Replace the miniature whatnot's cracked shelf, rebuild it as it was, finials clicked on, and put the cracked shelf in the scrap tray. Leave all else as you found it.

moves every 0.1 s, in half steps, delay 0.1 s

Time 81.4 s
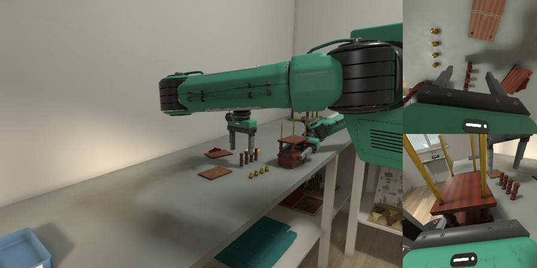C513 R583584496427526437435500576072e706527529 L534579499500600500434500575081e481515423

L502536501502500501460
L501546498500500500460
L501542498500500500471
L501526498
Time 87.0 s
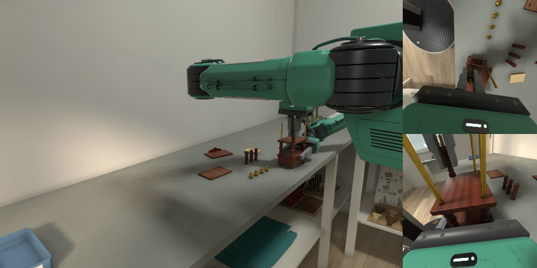C513 R583584496427526437434500576072e706527529 L581562487500600500434500575013e499507445

hold
L499500497500500500513
hold
hold
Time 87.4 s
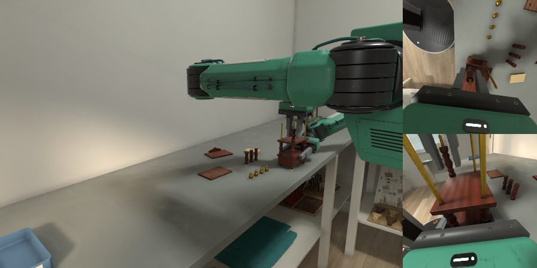C513 R583584496427526437434500576072e706527529 L581562487500600500434500575026e499507445

hold
L500484500e498486499
L500460500
L501440498
L500434496
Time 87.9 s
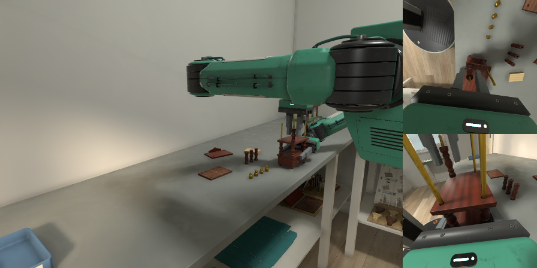C513 R583584496427526437434500576072e706527529 L581559487500600500434500575026e499504445

L481442506
L452456520
L422476531
L409498536
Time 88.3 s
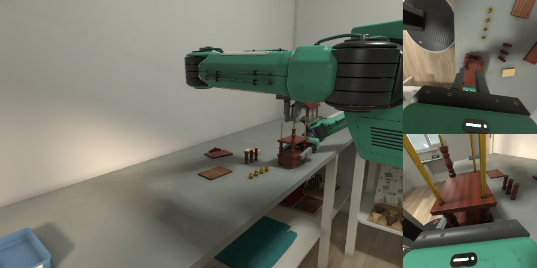C513 R583584496427526437434500575072e706527529 L577547489500600500434500575026e497498443

L409522536
L414544536
L422562531e476530472
L430576527e481532478
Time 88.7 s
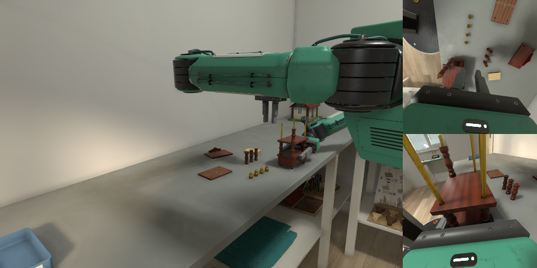C513 R583584496427526437434500576072e706527529 L558551497500600500434500575026e489501435

L437580525
L440582524
L450578520
L467570513
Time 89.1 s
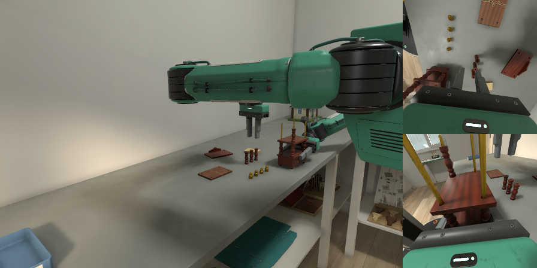C513 R583584496427526437435500576072e706527529 L545567502500600500434500575026e486509431

L485550505
L496526500
L500508500
hold
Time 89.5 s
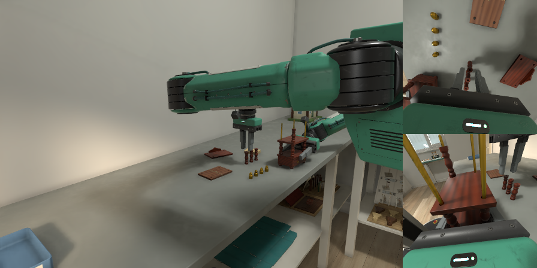C513 R583584496427526437435500576072e706527529 L540578504500600500434500575026e486515430

L501498498
hold
hold
L499518497
L499538497
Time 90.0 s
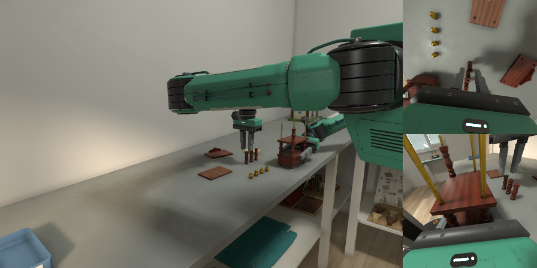C513 R583584496427526437434500576072e706527529 L540579504500600500434500575026e486516430

L501548498
L501542498
L501526498
L501512498e503502503
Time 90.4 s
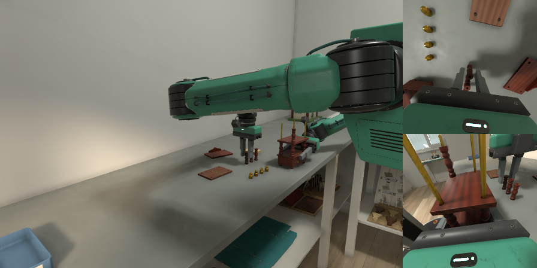C513 R583584496427526437434500576072e706527529 L540587504500600500434500575026e487520430

hold
hold
hold
L501498498500500500474
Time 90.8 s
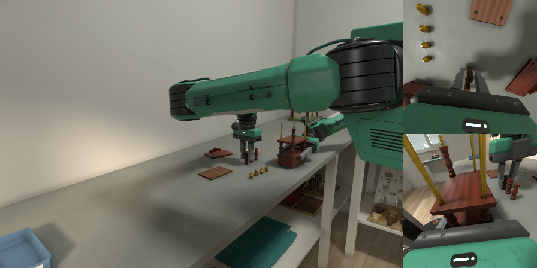C513 R583584496427526437434500576072e706527529 L540589504500600500434500575026e487520430

hold
hold
hold
L499496497
L499480497
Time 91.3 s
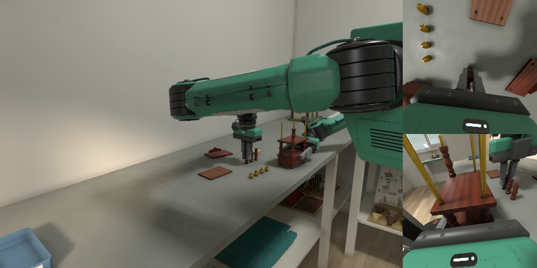C513 R583584496427526437434500576072e706527529 L540588504500600500434500575013e487520430

L499458497
L501430498
L503406499
L510396495e500448506
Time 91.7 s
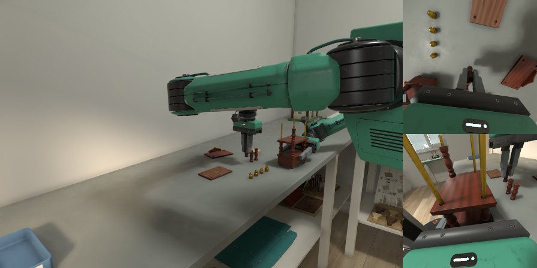C513 R583584496427526437434500576072e706527529 L540578504500600500434500575013e486516429

L524394492e503444510
L547404488e514450520
L565414482
L576420479
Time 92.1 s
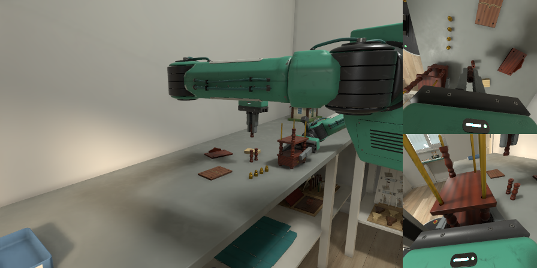C513 R583584496427526437434500576072e706527529 L547558503500600500434499575013e487505431

L581426477
L586432477
L583444478
L567478480
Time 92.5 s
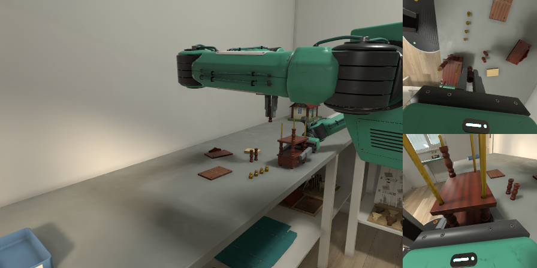C513 R583584496427526437434500576072e706527529 L566542498500600500434499575013e495496440

L545514487e518502520
L522524493
L506512496
hold
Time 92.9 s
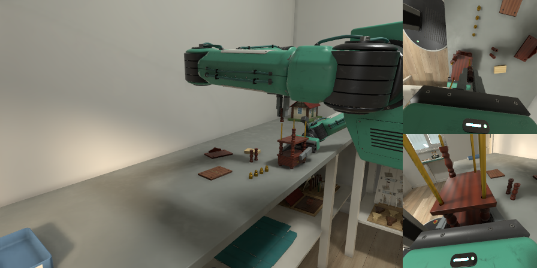C513 R583584496427526437434500576072e706527529 L573544496500600500434500575013e497496443

hold
hold
L501500498
L501502498
L499506497
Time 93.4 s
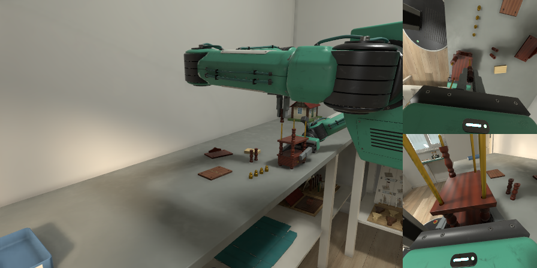C513 R583584496427526437434500576072e706527529 L572544496500600500434500575013e497496443

L499508497
L499508497
L501506498
L501504498
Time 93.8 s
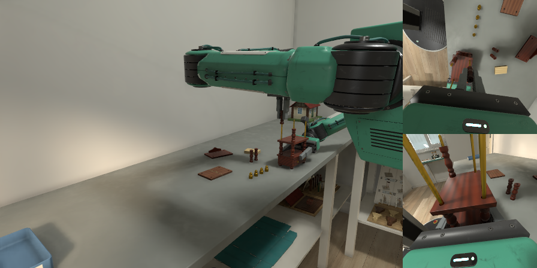C513 R583584496427526437434500576072e706527529 L572546496500600500434500575013e497497443

hold
hold
hold
L499518497
L499536497
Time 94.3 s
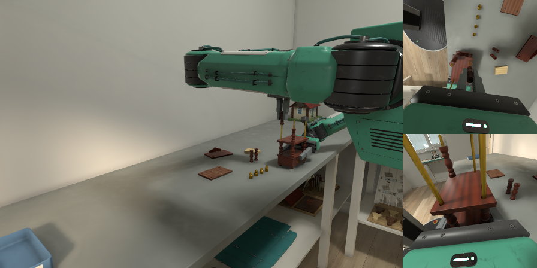C513 R583584496427526437434500576072e706527529 L573547496500600500434500575013e497498443

L499550497
L499550497
L499548497
L501540498
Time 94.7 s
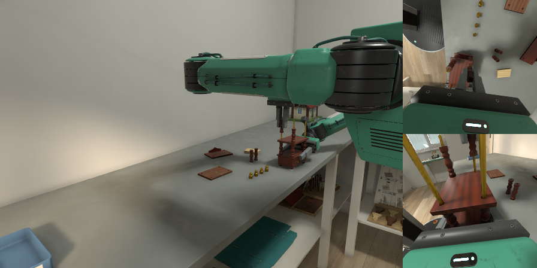C513 R583584496427526437434500576072e706527529 L572557496500600500434500575013e497504443

L501526498
L501512498
L499504497
hold
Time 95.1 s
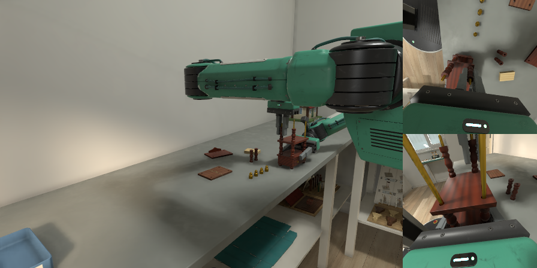C513 R583584496427526437434500576072e706527529 L573562496500600500434500575013e497507443

hold
L499500497500500500513
hold
hold
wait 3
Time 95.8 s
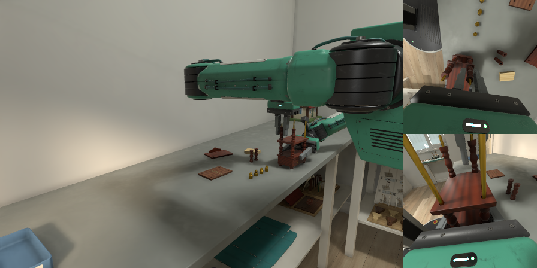C513 R583584496427526437434500576072e706527529 L572562496500600500434500575026e497507443

L501486498
Re496506500 L501460498e500476500
L501440498e500466500
L499432497e499460497
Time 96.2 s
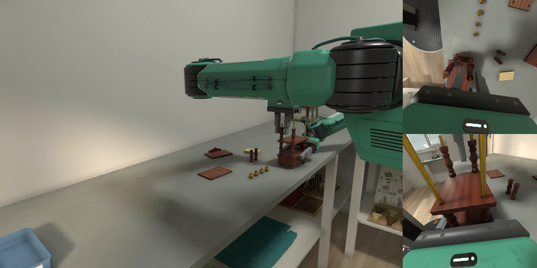C513 R583584496427526437434500576072e706527529 L573559496500600500434500575026e497505443

L483442506
L454460521
L435492531
L430534532
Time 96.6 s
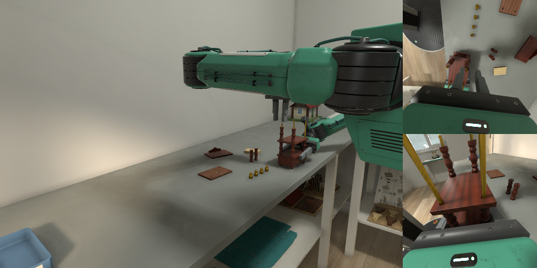C513 R583584496427526437434500576072e706527529 L569547498500600500434500575026e496498441

L437566530
L442578529
L445582526
L448584523e492542488
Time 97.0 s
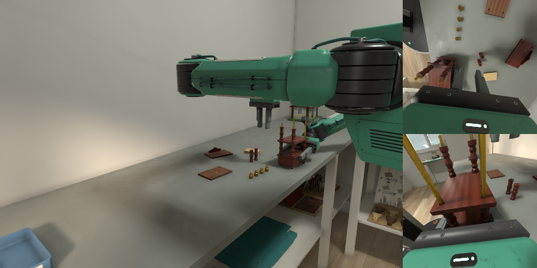C513 R583584496427526437434500576072e706527529 L554561506500600500434500575026e491507437

L459578519e498536495
L474570512e501530498
L488550504e501526498
L496524500
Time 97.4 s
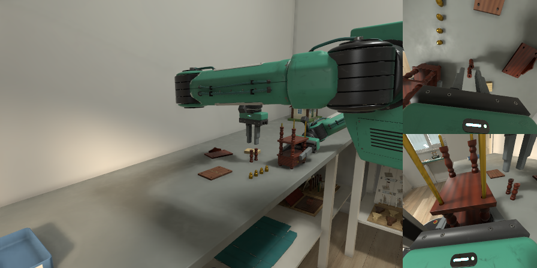C513 R583584496427526437435500576072e706527529 L547575509500600500434500575026e491513436

hold
L501500498
hold
hold
L501518498
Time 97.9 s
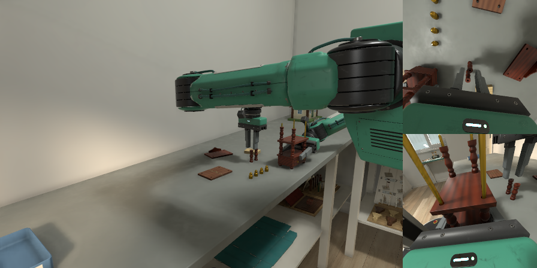C513 R583584496427526437434500576072e706527529 L546578510500600500434500575026e491514436

L501538498
L501546498
L498542499
L498528499
